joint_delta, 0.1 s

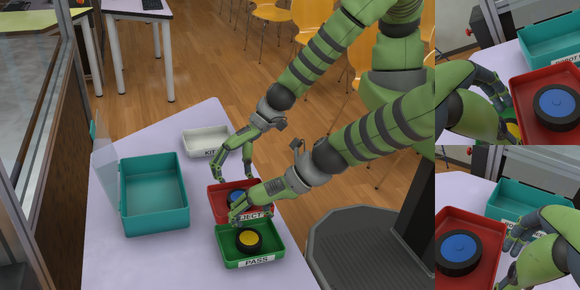R joints -55 74 -47 108 -23 -24 75, 652 25 81, 9 25 -96, 99 -9 7, 70, tips 15 -2 145, 23 83 143, 6 83 144. L joints 25 52 25 116 -152 32 135, 652 168 81, 9 -25 -96, -99 -9 -7, 69, tips 15 1 145, 24 -83 144, 6 -83 144. Torso joints 512. Camera 891 745 717, -20 -80 -57, -97 24 0

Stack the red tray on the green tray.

R467527520449532551515499t502500500i502499500m500500500 L596498545495484464440502t503501500i502498500m500500500
